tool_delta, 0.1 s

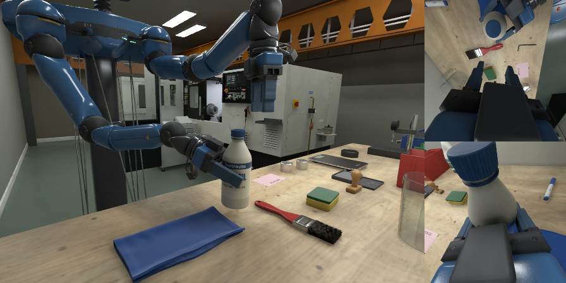R 76 182 504, 83 38 -40, -44 0 -90, 74. L 126 17 547, 2 100 -3, -25 3 97, 50. Camera 303, 0 19 98, 100 -1 0

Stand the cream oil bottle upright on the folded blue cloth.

R491541480494501502490 L469505480502499496500
